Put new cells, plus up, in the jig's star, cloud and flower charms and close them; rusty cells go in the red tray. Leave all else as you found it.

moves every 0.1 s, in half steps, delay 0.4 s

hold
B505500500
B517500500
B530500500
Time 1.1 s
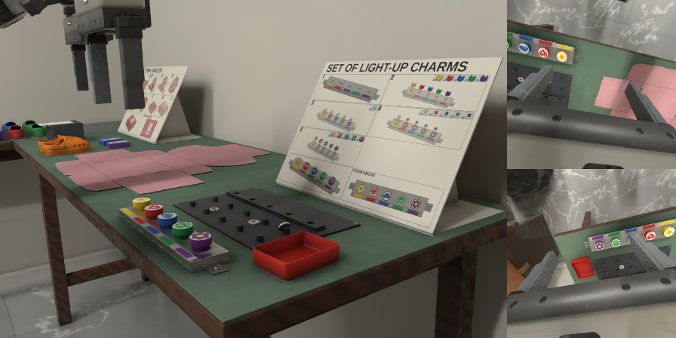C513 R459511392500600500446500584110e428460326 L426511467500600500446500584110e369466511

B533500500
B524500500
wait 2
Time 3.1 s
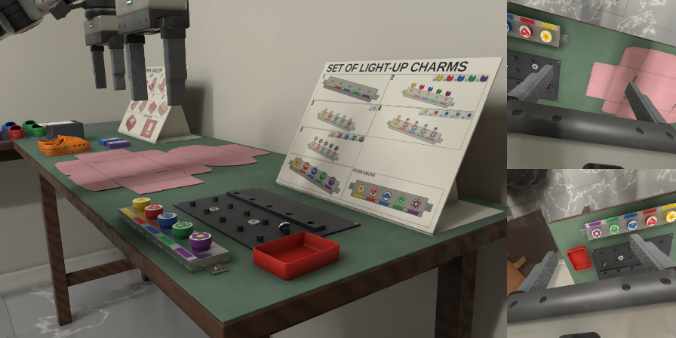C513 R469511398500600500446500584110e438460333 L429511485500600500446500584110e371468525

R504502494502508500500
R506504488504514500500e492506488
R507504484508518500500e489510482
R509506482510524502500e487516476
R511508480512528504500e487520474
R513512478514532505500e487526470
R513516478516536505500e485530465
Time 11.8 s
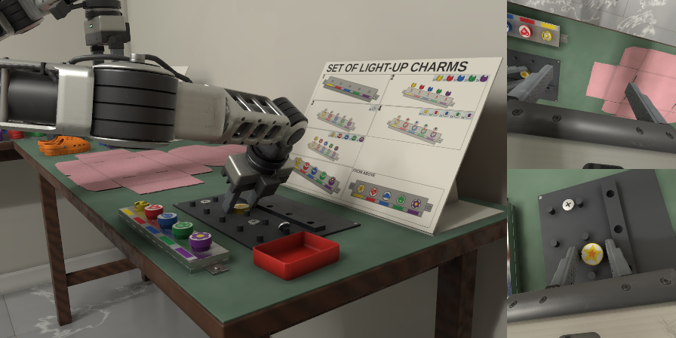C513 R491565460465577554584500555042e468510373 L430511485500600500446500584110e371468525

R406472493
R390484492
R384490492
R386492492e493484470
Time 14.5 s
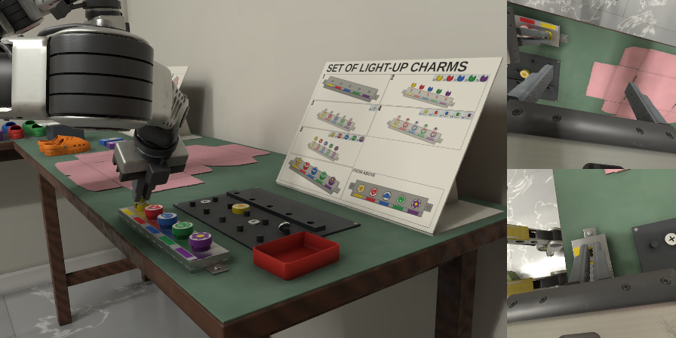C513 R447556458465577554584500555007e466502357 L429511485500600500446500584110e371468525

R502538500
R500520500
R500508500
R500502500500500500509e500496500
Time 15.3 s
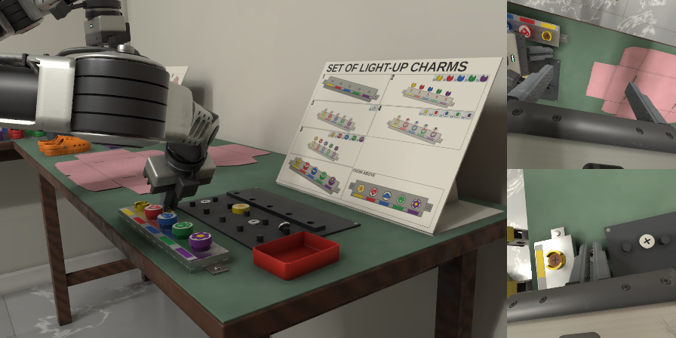C513 R457565464465577554584500555009e467508364 L429511485500600500446500584110e371468525

R498476500502500502500
R494452496506500504522
R469448479514500508500
R445464464522500513500
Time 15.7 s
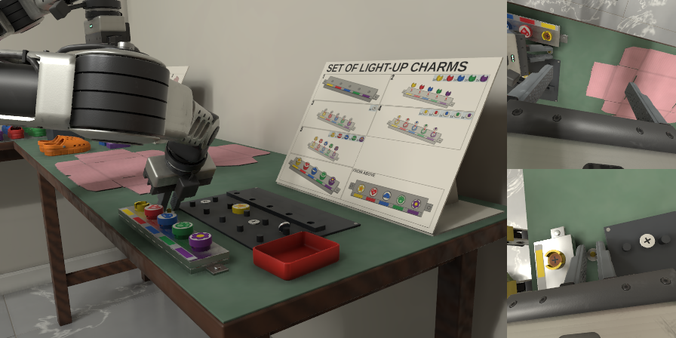C513 R457566464465577554584500555016e467507364 L430511485500600500446500584110e371468526

R447494466518500513500
R467518479510500508500
R484524491
R496520496502500502500
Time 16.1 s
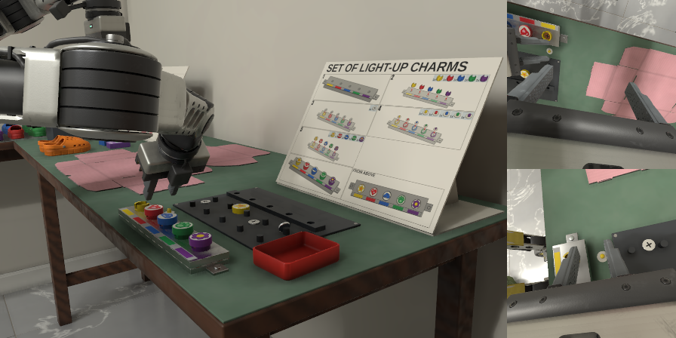C513 R451556460461569561584500555038e465507355 L430511485500600500446500584110e371468526

hold
R500504500
hold
R500500500500498500462
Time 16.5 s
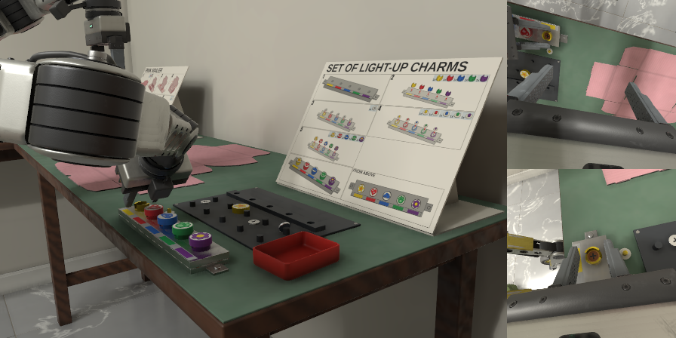C513 R446560457458564564584500554038e463510351 L429511485500600500446500584110e371468526

hold
R500500500
hold
hold
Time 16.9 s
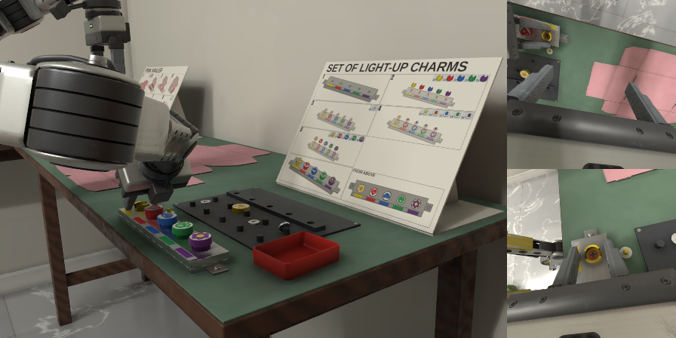C513 R446561457458564564584500555022e463510351 L430511485500600500446500584110e371468525

hold
R500496500
R500490500
R500484500
R500478500
R500474500
R500480498
R504470496496500498500
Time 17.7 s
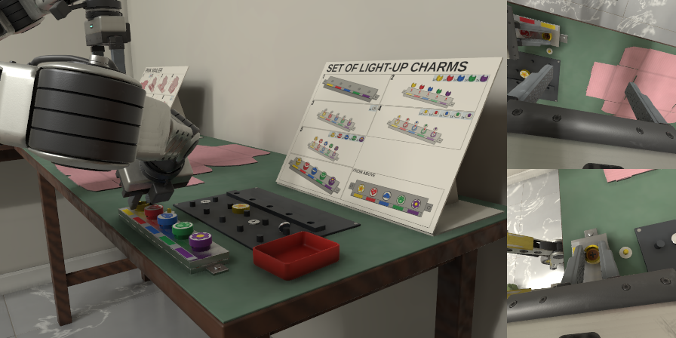C513 R446560457458564564584501555022e463510351 L430511485500600500446500584110e371468525

R512458488492498494500e502466496
R541464467477494483500
R568478442461490473500
R587488429451486466500
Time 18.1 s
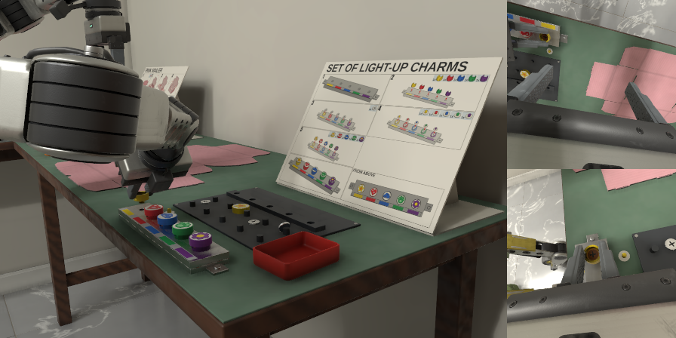C513 R446554457458565563584500555022e463508351 L430511485500600500446500584110e371468525

R593492423447486462500
R597496419447486458500
R597502419448486456500e503458524
R597512421450486454500
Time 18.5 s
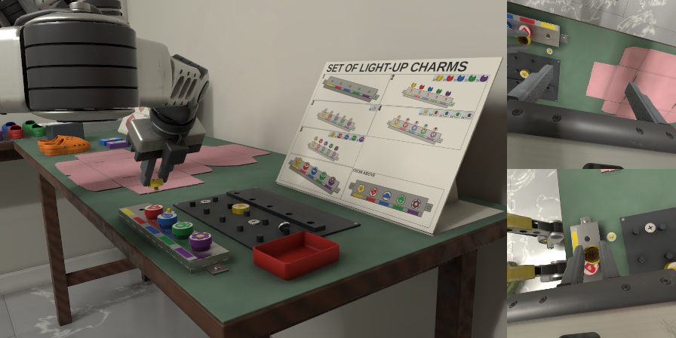C513 R459548446468584543580500560022e464498352 L430511485500600500446500584110e371468525

R595518425452486456500
R582520433459486461500
R566516444467488467500
R547512460477492475500
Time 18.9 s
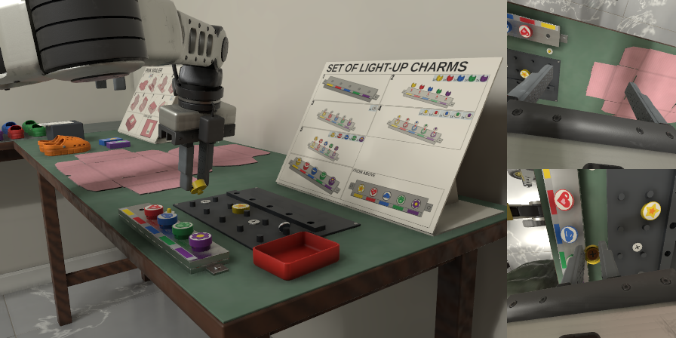C513 R479548430495600506573500568022e465490356 L429511485500600500446500584110e371468525

R533508475485496483500
R516504487492498492500
R504502496
hold
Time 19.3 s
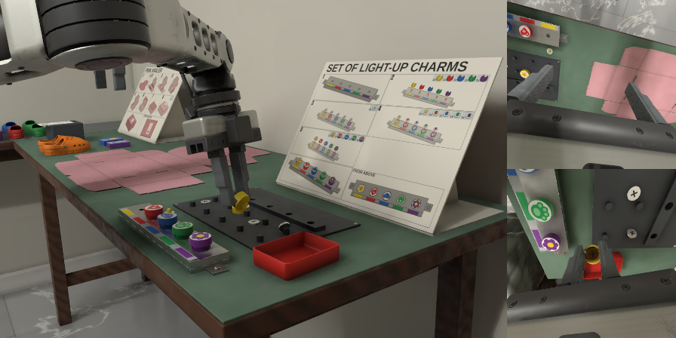C513 R494552418519597483567500574022e465489358 L429511485500600500446500584110e371468525

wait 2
R514506489492500492500
R531512475483500481500
R543518466475500471500
R552518458469500465500e505498524
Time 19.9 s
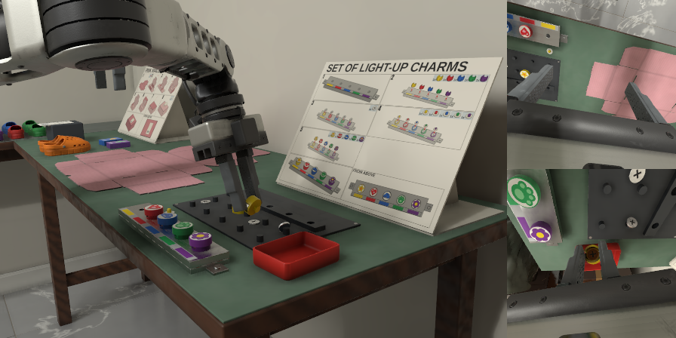C513 R496552416523595480567500574022e465489358 L430511485500600500446500584110e371468525

R550512458465500463500
R541504465465500461500
R527502475467500463500
R517500485469500467500
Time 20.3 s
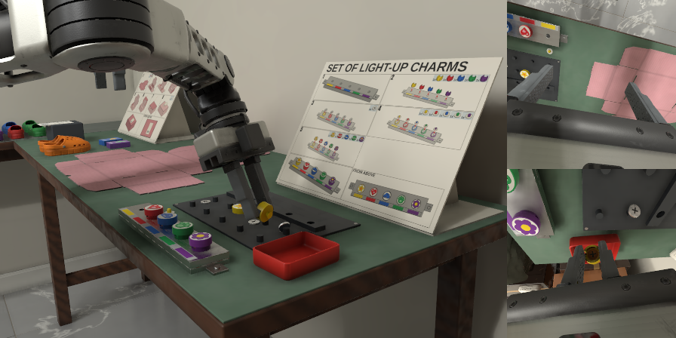C513 R503555410537587467567500574022e466489362 L430511485500600500446500584110e371468525

R510500490475500473500
R506498494485500481500
R502500496492500492500
hold
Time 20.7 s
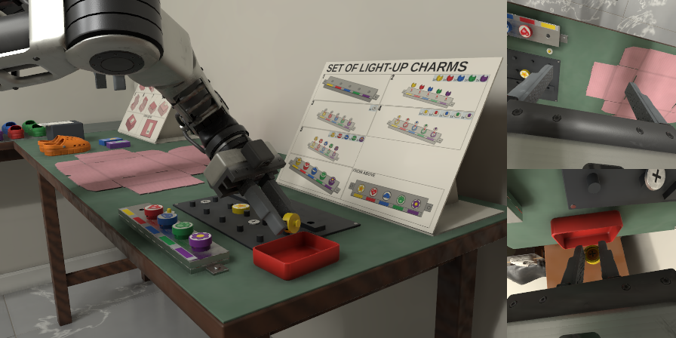C513 R511556404558563448567500574022e468491370 L430511485500600500446500584110e371468525

R500500500
hold
R500500500502500502500
R496500504510500510500
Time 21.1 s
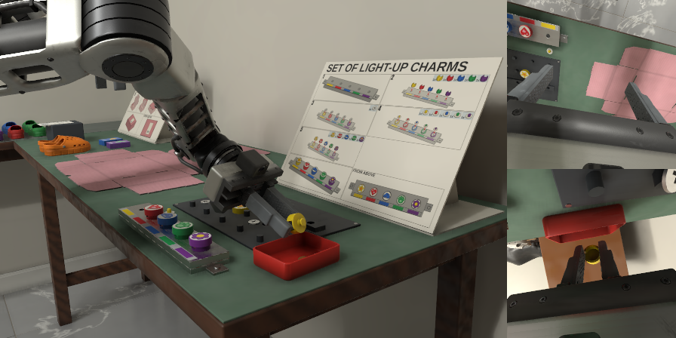C513 R512556403564550442567500574022e468492373 L430511485500600500446500584110e371468525

R490500510521500523500
R475500521535500539500
R459498537546500552500
R436484556554500558500
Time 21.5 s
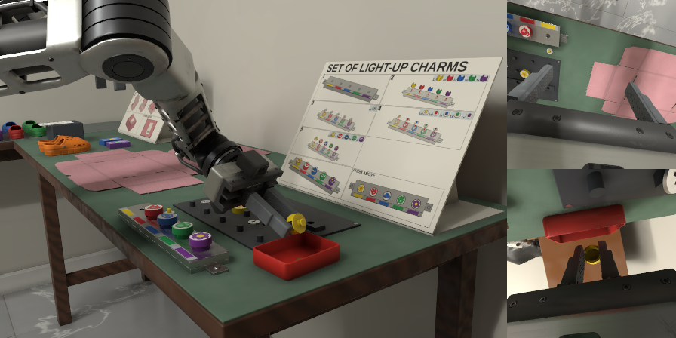C513 R512556403564552443567500574022e468491372 L430511485500600500446500584110e371468525

R415474571556502560500
R403470581554506558500
R397474582552512554500e497504484
R395478584550514552500e497506484
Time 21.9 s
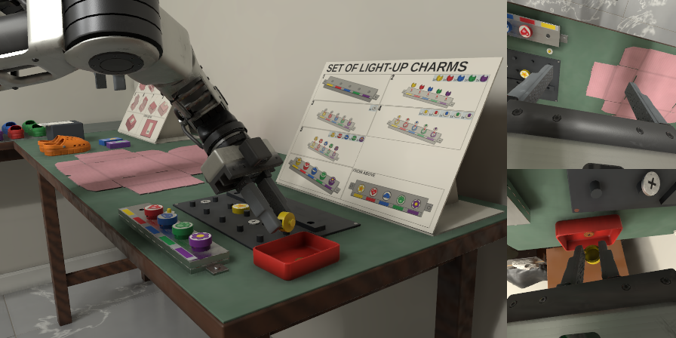C513 R505556409543582461567500574022e466489361 L430511485500600500446500584110e371468525

R395482584550516550500
R395492586552516548500
R395502586554516548500
R397508584556516546500
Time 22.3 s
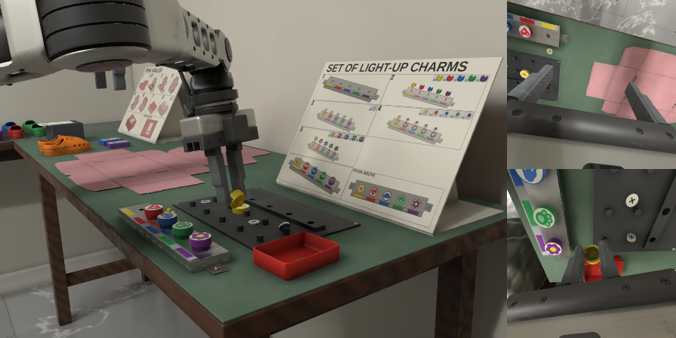C513 R484549426504600498571499570022e465490357 L430511485500600500446500584110e371468525

R401510580554516544500
R418520565545512536500e496544490
R440532548533510525500
R467542527519506515500
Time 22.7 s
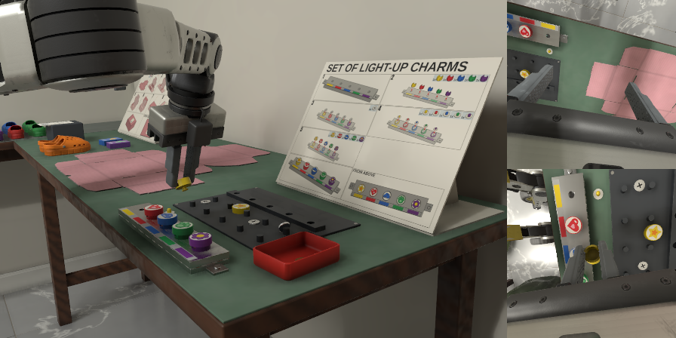C513 R462548444472589537578499562022e464498352 L429511485500600500446500584110e371468525

R486544509
R498534500
R500524498
R500518500
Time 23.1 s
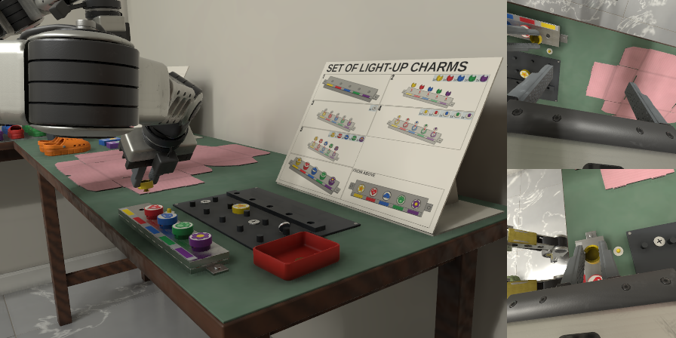C513 R447552456458566563584501555022e464507351 L429511485500600500446500584110e371468525

R500514500
R500508500
hold
hold
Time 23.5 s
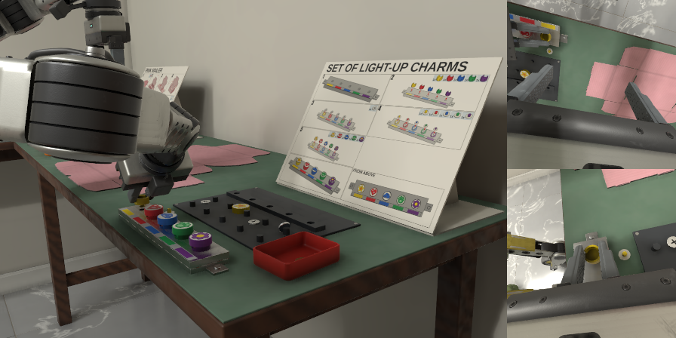C513 R446559457458564564584501555022e464509351 L430511485500600500446500584110e371468525

hold
R500504500
R500508500
R500514500
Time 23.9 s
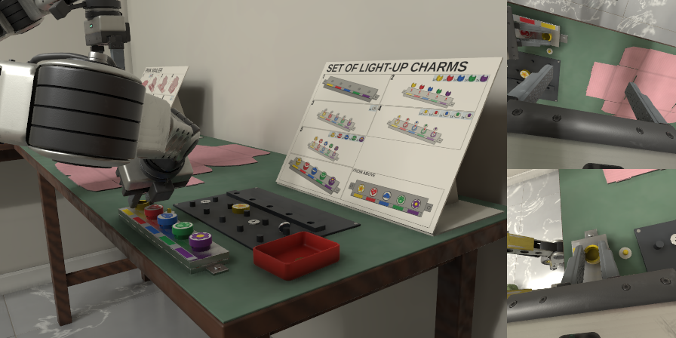C513 R446560457458564564584501555022e464510351 L430511485500600500446500584110e371468525

R500522500
R500526500
R500530500
hold
hold
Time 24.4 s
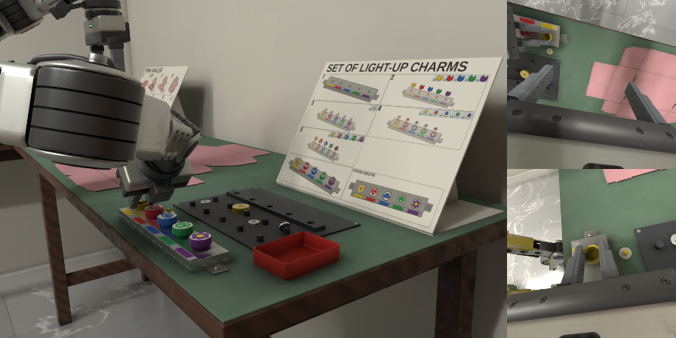C513 R446561457458564564584500555022e464510351 L429510484500600500446500584110e371468525

R500518500
R500508500
R500502500
R500500500498500500513
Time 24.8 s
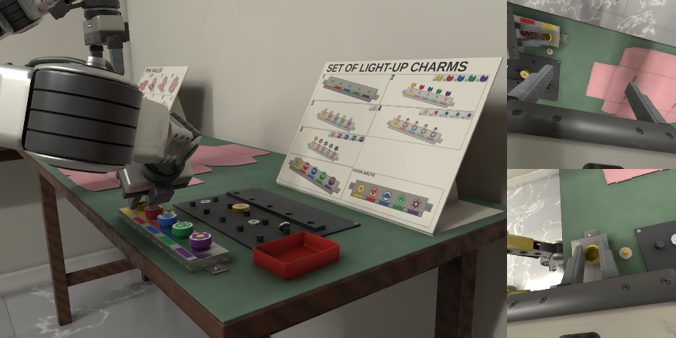C513 R446561457457563565584500555022e463511351 L429511484500600500446500584110e371468525

hold
hold
R502498500
R502496500
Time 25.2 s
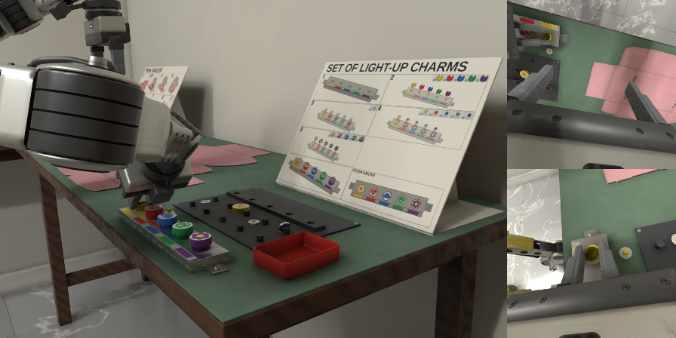C513 R446561457457564564584500555023e463511351 L430511485500600500446500584110e371468525

R500482500
R500466502498504500500
R510458508488526500500
R519458515476548499500
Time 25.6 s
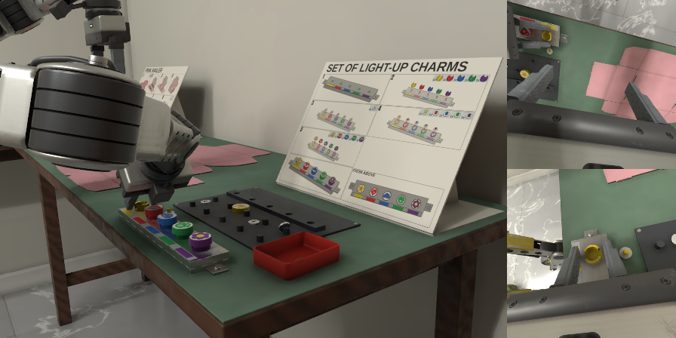C513 R446560457457564564584501555035e464510351 L430511485500600500446500584110e371468525

R531472521474560499500
R541494527476566499500e511440540
R549508532478570499493e514458555 Le498494500
R553514534482574499500e514494561
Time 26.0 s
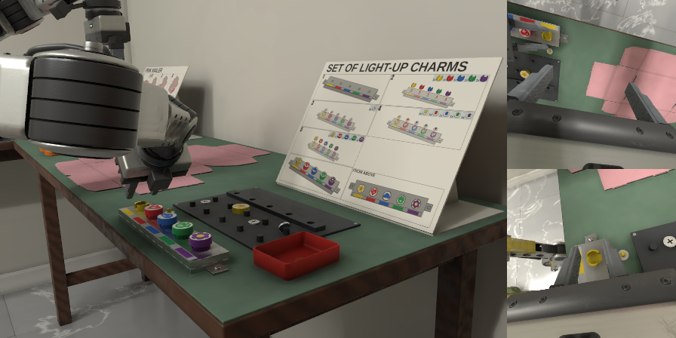C513 R448554458466568565590504544035e464503352 L430511485500600500446500584110e371468525

R555516534488578498500e514514567
R559520534492582494500e513518573
R561516534498586492500e509514584
R555518530502580490500e503518586
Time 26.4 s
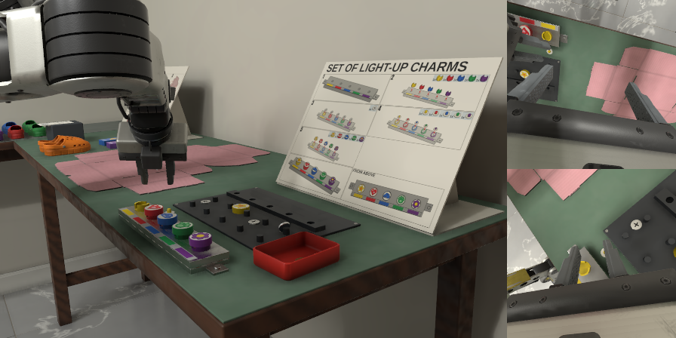C513 R457552464498579561600506496028e467495362 L430510485500600500446500584110e371468525

R545516526506568490500e499520574
R533510517506550490500e496514558
R522506511506534494500
R512506506502520496500
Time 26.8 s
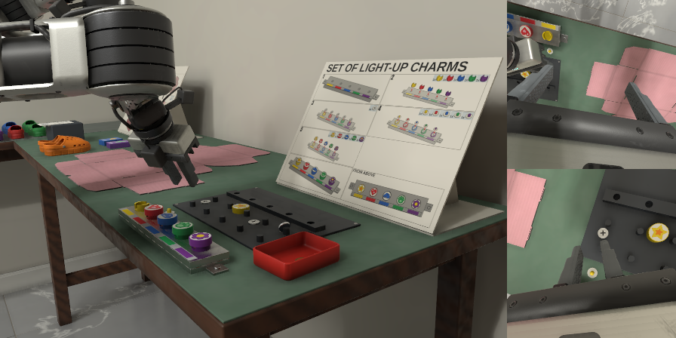C513 R469556471534581547580501440028e469499379 L429511484500600500446500584110e371468525

hold
hold
hold
hold
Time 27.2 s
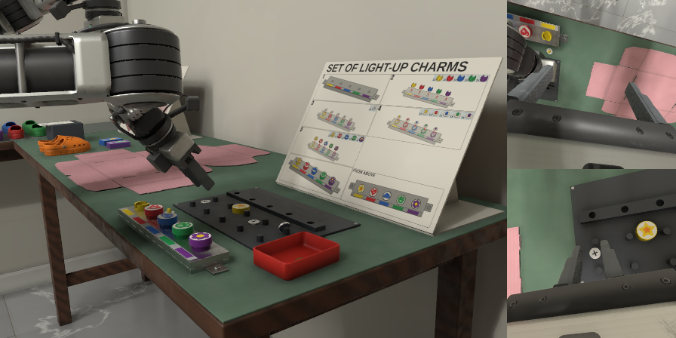C513 R475558475553577536556500417028e468501388 L430511485500600500446500584110e371468525

R502512498
R502526498
R502532498
R500530500
R500520500
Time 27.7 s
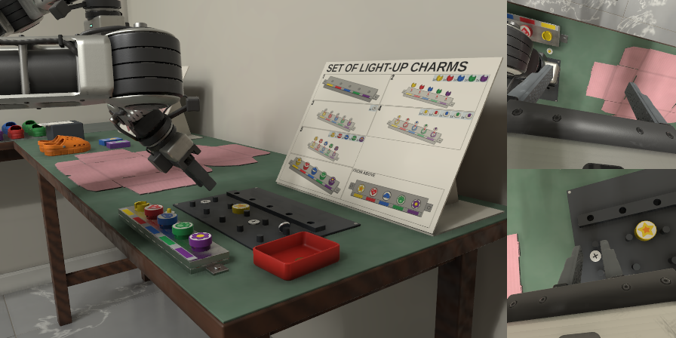C513 R475558475554577535555500416028e468502389 L430511485500600500446500584110e371468525

R500514500
hold
R500504500
R500504500500500502489
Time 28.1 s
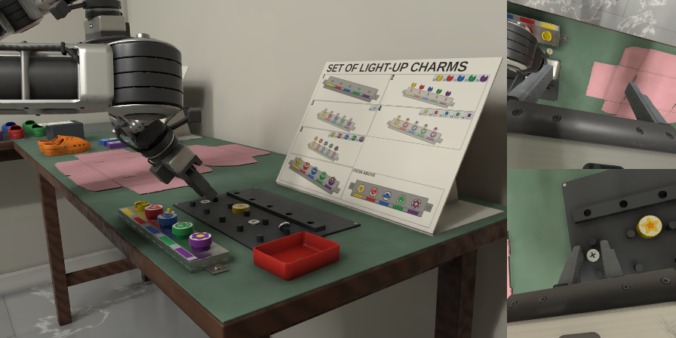C513 R476564475554577535555500416028e468505389 L430511485500600500446500584110e371468525

hold
hold
hold
R500504500500500500500
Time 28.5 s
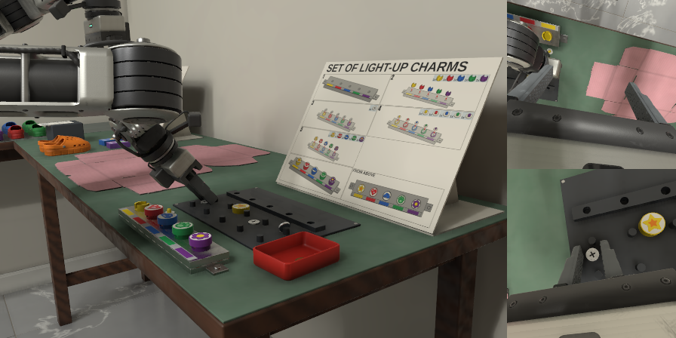C513 R476565475554576535555500416028e468505389 L429511485500600500446500584110e371468525

R500504500500500500497
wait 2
R500498502
R500490502
R500474500500498500500
R498458498498490502500
R490452496490464508500
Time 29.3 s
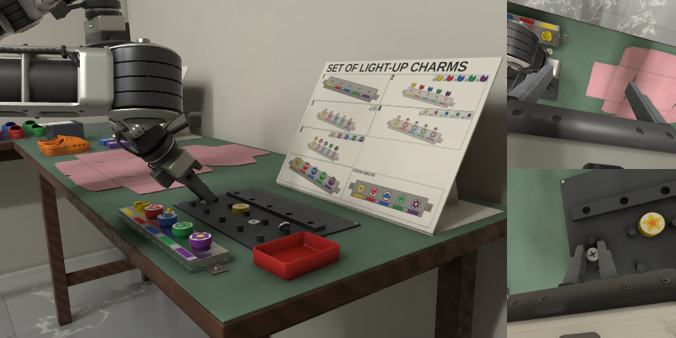C513 R476565475554576535555500416019e468505389 L429511485500600500446500584110e371468525

R480452493484436511500e504450446
R463466481486420511500
R443482470490414510500
R435494464494412508500
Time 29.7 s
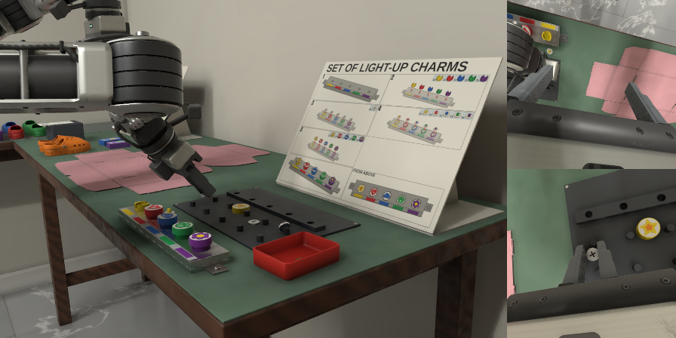C513 R475559475551578537560499420019e468501385 L430511485500600500446500584110e371468525

R435498462500410506500
R433500460508410506500
R435500460514412505500
R441502462518420503500
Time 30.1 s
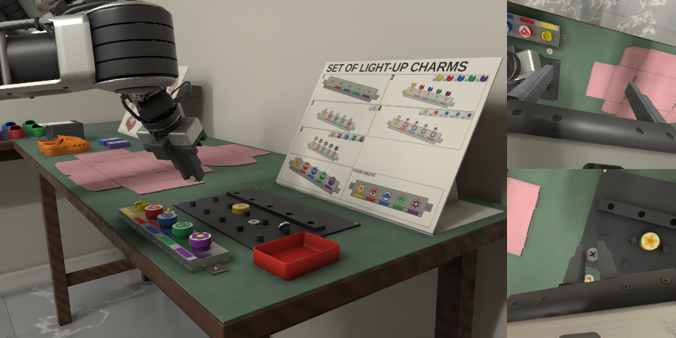C513 R466553470518585550594499467019e468496370 L430511485500600500446500584110e371468525

R449508466520432503500
R465522477514456503500
R482532487506480502500
R494528496
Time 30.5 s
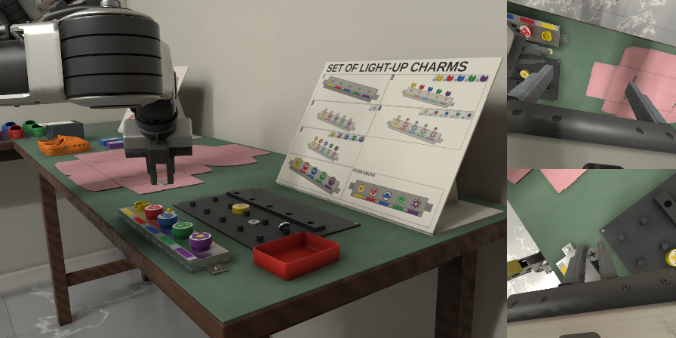C513 R452552461481581555595502530019e466501358 L430511485500600500446500584110e371468525

R498520498500498500500
R500514500
R500512500
hold
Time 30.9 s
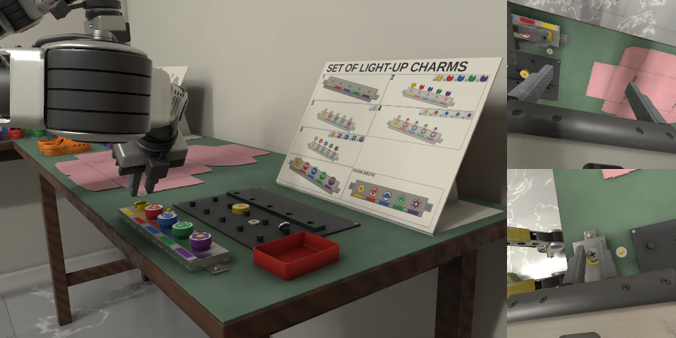C513 R446557457465576554584500554019e465507355 L430511485500600500446500584110e371468525

R500502500500500500510
hold
hold
hold
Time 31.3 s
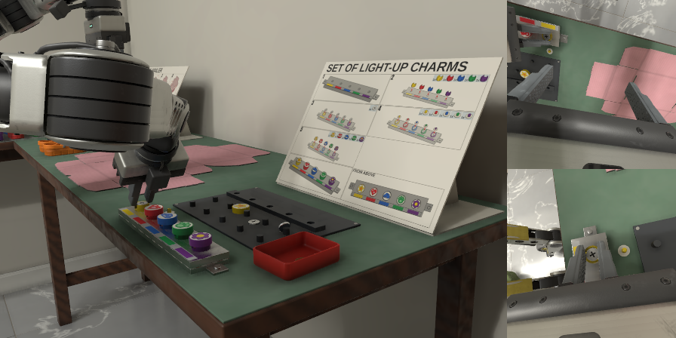C513 R446560457465576554584500555019e465508356 L430511485500600500446500584110e371468525

hold
hold
R502480502e502484504
R508464506
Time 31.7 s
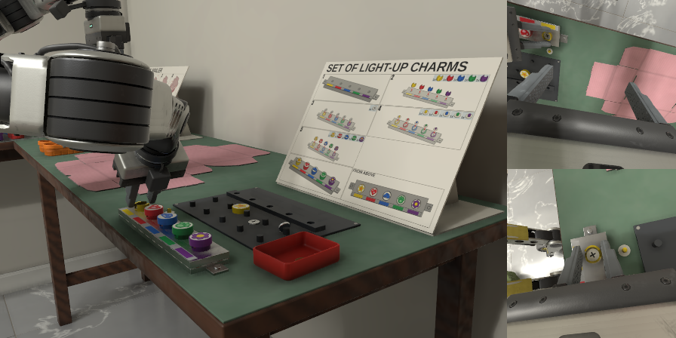C513 R446560457465576554584500555029e465508356 L430511485500600500446500584110e371468525

R529476519
R551500532498500500500
R549512532
R533512523
R518506511
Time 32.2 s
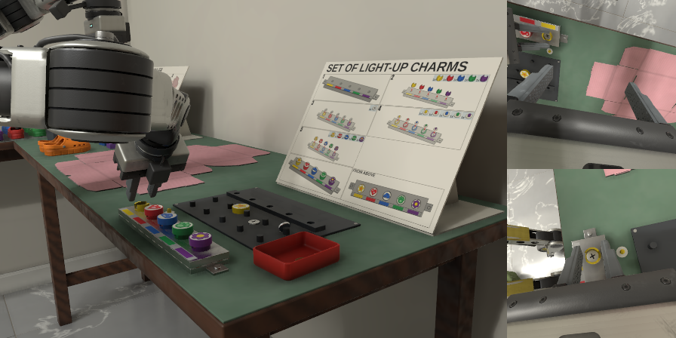C513 R447555458465576554584500555029e466505357 L429511485500600500446500584110e371467525

R506502504
hold
hold
R500514500500500500487
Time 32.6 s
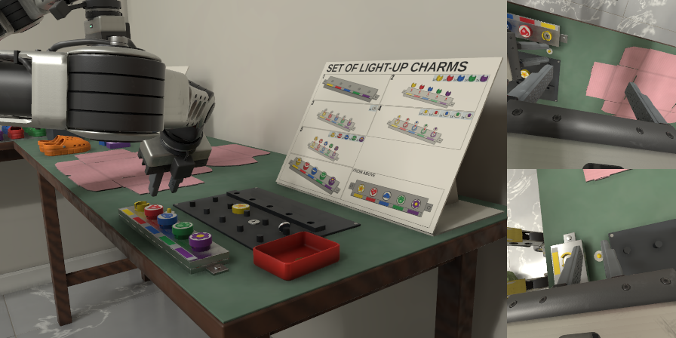C513 R456557464464577553584501555029e467507363 L430511485500600500446500584110e371467525

R500528500
R500534500
R500530500
R500522500
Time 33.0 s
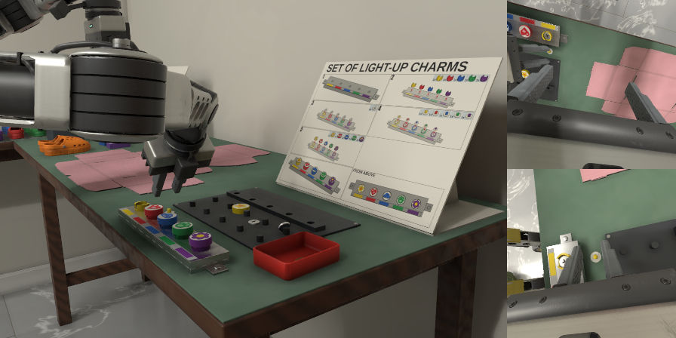C513 R457558464465577554584500555027e467507363 L429511485500600500446500584110e371467525

R500514500
hold
hold
R500500500500500500491
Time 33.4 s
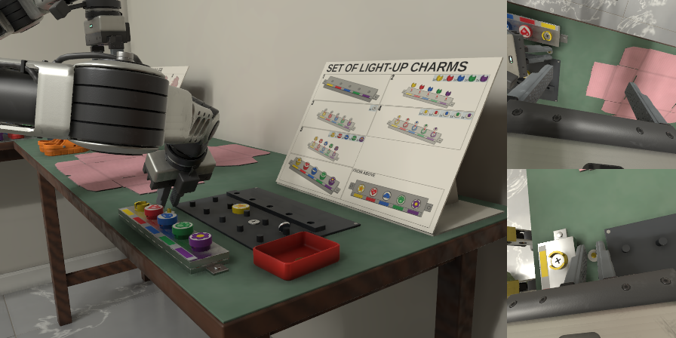C513 R457565464464577554584500555016e467510364 L430511485500600500446500584110e371467525

hold
hold
hold
hold
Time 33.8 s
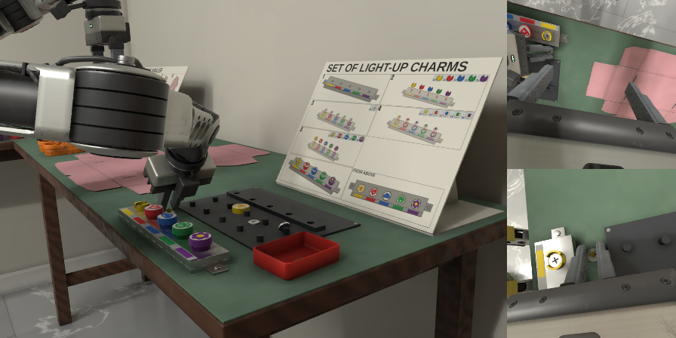C513 R457565464464577554584500555014e467511364 L430511485500600500446500584110e371467525

R500500500500500500497
R500500500500500500505
hold
hold
hold
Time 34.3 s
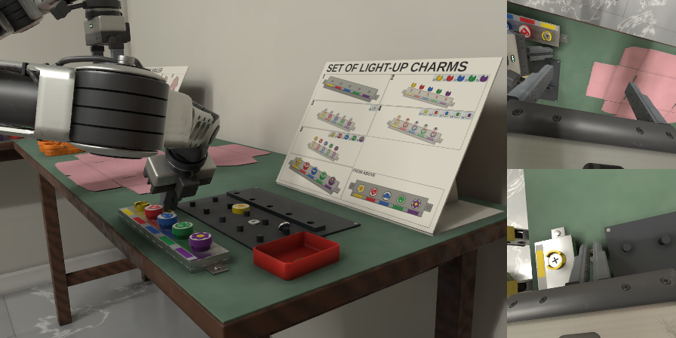C513 R457565464464577554584500555007e467511364 L430511485500600500446500584110e371467525

hold
R500492500
R500484500
R500472500
R498464498
R488454492
R475448485
R459466473e495474470
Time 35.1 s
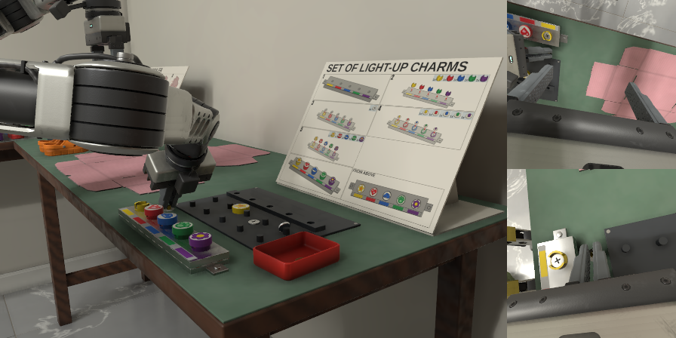C513 R457562464464577554584500555007e467509364 L430511485500600500446500584110e371467525

R451492466
R461512475
R478522487
R492526496
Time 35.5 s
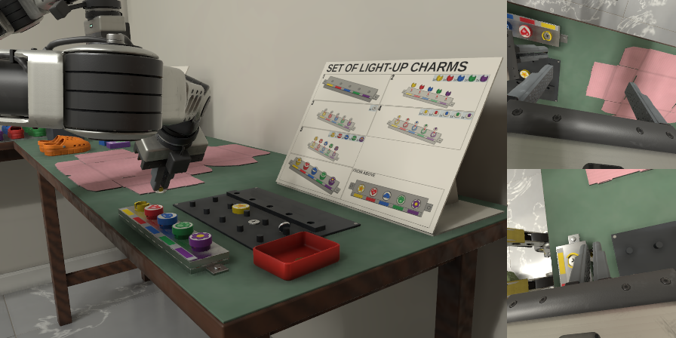C513 R452553461465577554584500555007e466504359 L429511485500600500446500584110e371468525

R498520498
R500516500
R500514500
hold
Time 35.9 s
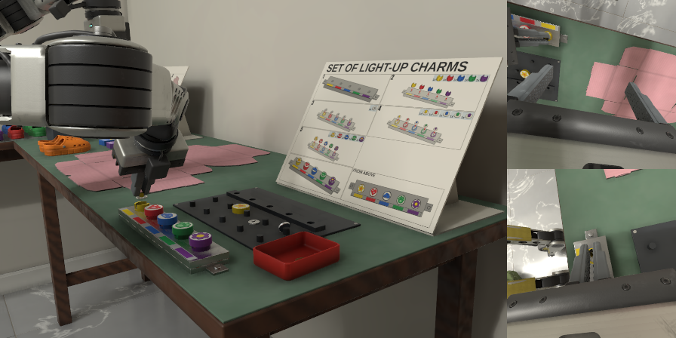C513 R446557457464577554584501555007e466505356 L430511485500600500446500584110e371468525

R502502500500500498520
hold
hold
hold
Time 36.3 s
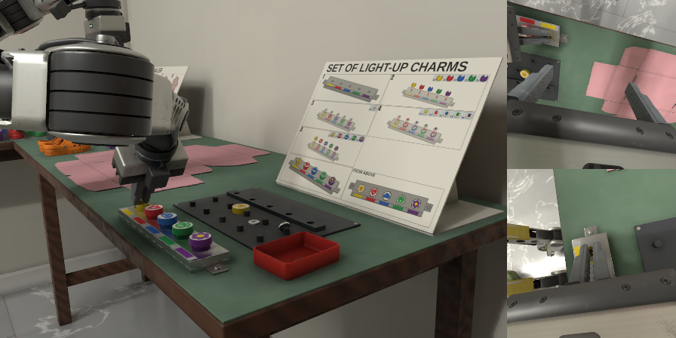C513 R446559457464577554584501555007e465506356 L430511485500600500446500584110e371468525

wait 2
R500482500
R508468500500498500500
R540470503498486500500
R576484505496470498500
